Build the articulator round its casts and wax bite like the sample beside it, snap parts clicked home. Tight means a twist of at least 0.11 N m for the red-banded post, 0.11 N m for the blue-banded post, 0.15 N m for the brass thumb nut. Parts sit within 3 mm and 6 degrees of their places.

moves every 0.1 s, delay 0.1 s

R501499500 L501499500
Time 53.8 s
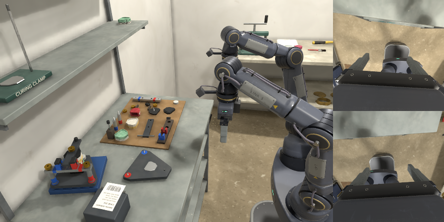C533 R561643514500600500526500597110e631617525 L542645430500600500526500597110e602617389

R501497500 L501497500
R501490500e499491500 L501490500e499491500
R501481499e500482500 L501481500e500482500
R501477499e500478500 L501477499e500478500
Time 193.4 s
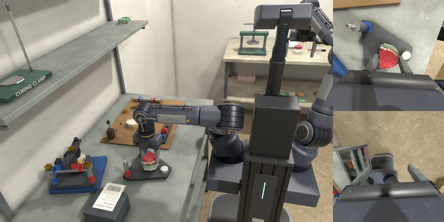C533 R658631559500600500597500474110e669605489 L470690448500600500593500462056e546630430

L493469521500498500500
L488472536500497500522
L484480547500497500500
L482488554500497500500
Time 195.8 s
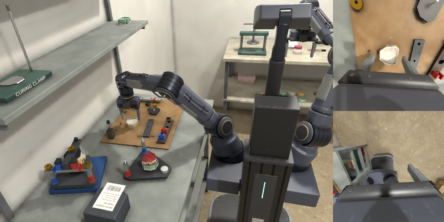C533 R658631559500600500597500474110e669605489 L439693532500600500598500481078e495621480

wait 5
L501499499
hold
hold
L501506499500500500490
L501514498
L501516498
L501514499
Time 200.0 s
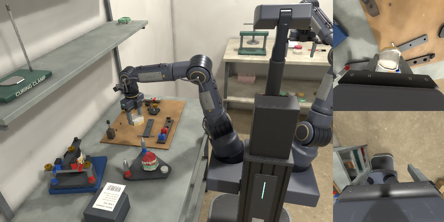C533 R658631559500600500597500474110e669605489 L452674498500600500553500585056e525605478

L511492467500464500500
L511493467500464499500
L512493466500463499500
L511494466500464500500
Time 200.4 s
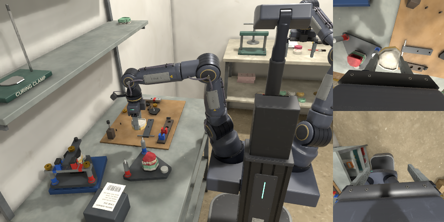C533 R658631559500600500597500474110e669605489 L456671484500600500502500600056e533603476

L512495465500463500500
L512496465500464500500
L512498462500464500500
L513499461500464500500
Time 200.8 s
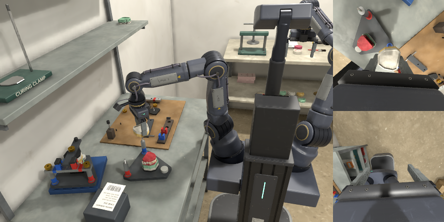C533 R658631559500600500597500474110e669605489 L462670469500600500448500586056e539602478

L514503459500465500500
L514509458500467500500e499499506
L512516465500472500500e495500504
L508522476499480500500
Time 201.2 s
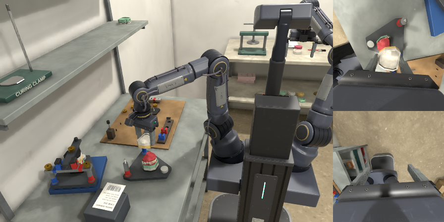C533 R658631559500600500597500474110e669605489 L468672452500600501413500549056e540601482

L503519489499489500500
L501514497
L501508499
L500505500
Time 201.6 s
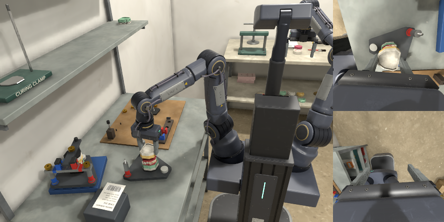C533 R658631559500600500597500474110e669605489 L470680448500600500407500536056e537601483

L500502500
L500501500
hold
hold
hold
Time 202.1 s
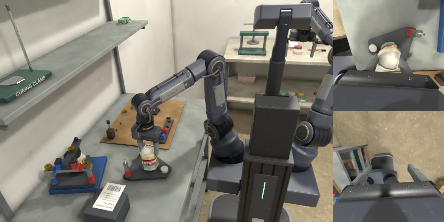C533 R658631559500600500597500474110e669605489 L470681448500600500407500536056e537602483

hold
L500503499
L500506499
L500506500
L500504500
L500504500
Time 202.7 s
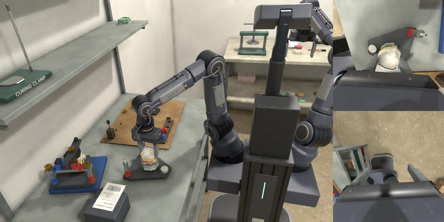C533 R658631559500600500597500474110e669605489 L470683448500600500407500536056e536602482

L501504499
hold
hold
hold
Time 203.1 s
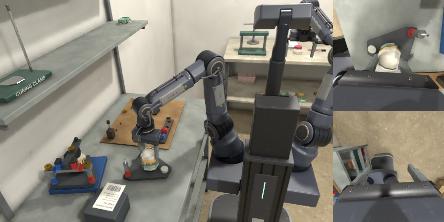C533 R658631559500600500597500474110e669605489 L470685448500600500407500536056e536602482

L500500500500500500510
L500500500500500500509
hold
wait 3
L501493499
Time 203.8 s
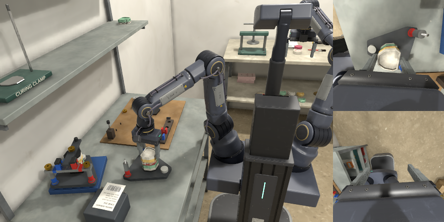C533 R658631559500600500597500474110e669605489 L470685448500600500407500536065e536602482

L501480499
L500472509500506500500
L500473526500516500500
L500481540500525500506
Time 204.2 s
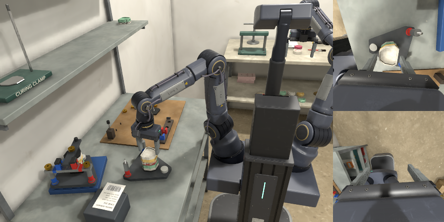C533 R658631559500600500597500474110e669605489 L470678449500600500408500539065e538601483

L501490548500531500500
L501497549500534500500
L500500547501535500500
L500501543501535499500
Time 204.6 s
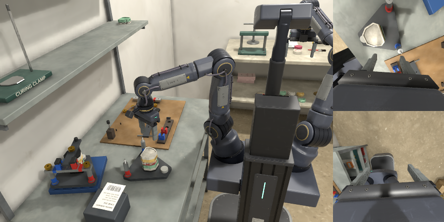C533 R658631559500600500597500474110e669605489 L469673469499600499434500575066e546601480

L500503541500536499500e495504484
L500503539500535500500
L500504538501534500500
L500504537501535500500
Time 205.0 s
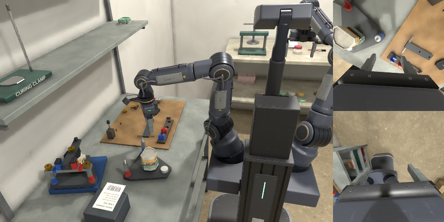C533 R658631559500600500597500474110e669605489 L469674487500600499481501598071e545603474

L500504536500536500500
L500505535500535500500
L500505535501534500500
L500505536501535500500
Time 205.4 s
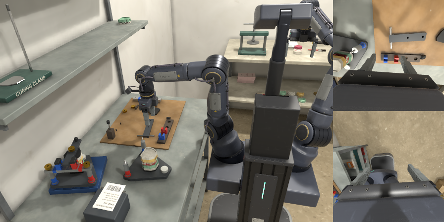C533 R658631559500600500597500474110e669605489 L468676503500600500533500594071e539604472

L500506535500535500500
L500507536500535500500
L500507537500535500500
L500507537501534500500
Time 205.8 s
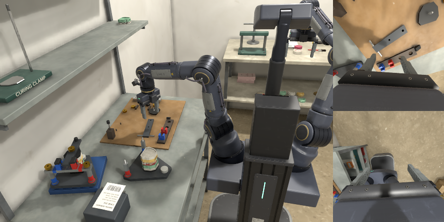C533 R658631559500600500597500474110e669605489 L468679518500600500577500564071e530604475

L501507538501534500500
L501509540500536501500
L500510543500536501500
L500512544501533500500
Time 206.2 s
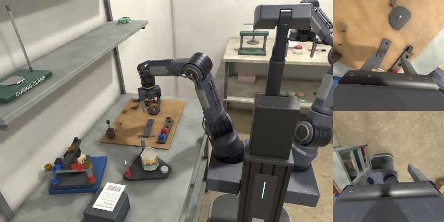C533 R658631559500600500597500474110e669605489 L467682536500600500599500517071e523604485

L500515545501531500500
L500517540500527500500
L500518531500521500500
L500516518501512500500
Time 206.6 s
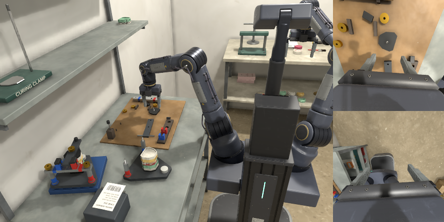C533 R658631559500600500597500474110e669605489 L467689555500600499596500471071e521605505

L500512507501505501500
L501509500
L501506499
L500504499
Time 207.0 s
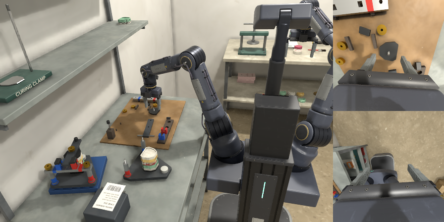C533 R658631559500600500597500474110e669605489 L466695560500600500592500460071e521606512

hold
hold
L501499499
hold
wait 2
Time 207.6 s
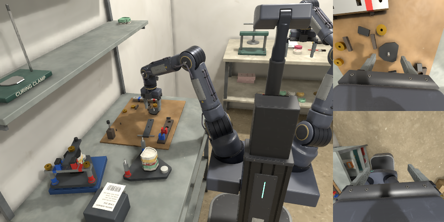C533 R658631559500600500597500474110e669605489 L466696560500600500592500460071e521606513

L501492499500493500500
L501486499500485500500
L501487500500477500500
L502493502500470500519
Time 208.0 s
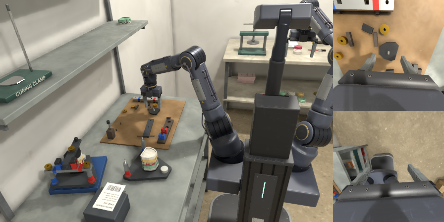C533 R658631559500600500597500474110e669605489 L467693560500600500597500475071e521606511

L503497503501467500500
L504498502501466500500
L504500502500466499500
L503503502500469499500
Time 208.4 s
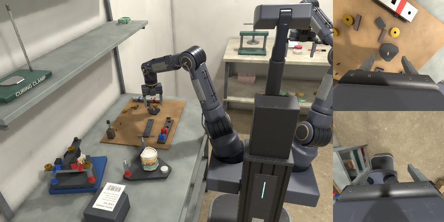C533 R658631559500600500597500474110e669605489 L468692562500600500597500523084e521606511

L502507501500480500500
L501509499
L500508499
L500505499
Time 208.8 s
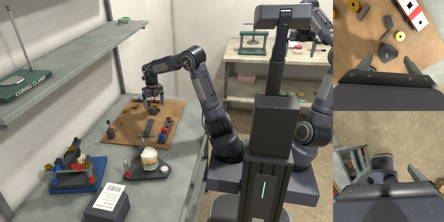C533 R658631559500600500597500474110e669605489 L468695562500600500589500546090e522606513

L500502499
hold
L501500499
hold
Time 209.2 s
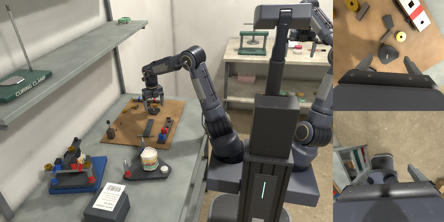C533 R658631559500600500597500474110e669605489 L468696562500600500589500546090e522606514

hold
hold
L500508498500500500490
L500516498
L500513499
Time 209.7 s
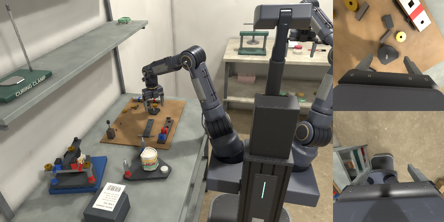C533 R658631559500600500597500474110e669605489 L468698562500600500589500546090e521607515

L500505499
hold
hold
L501499499500500500482
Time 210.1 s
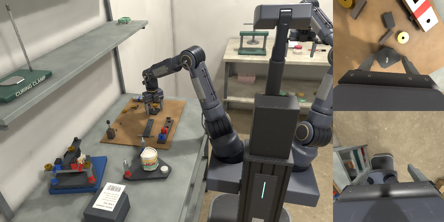C533 R658631559500600500597500474110e669605489 L468702562500600500589500546080e521607517

hold
hold
hold
L500498499501500500495
L500494499
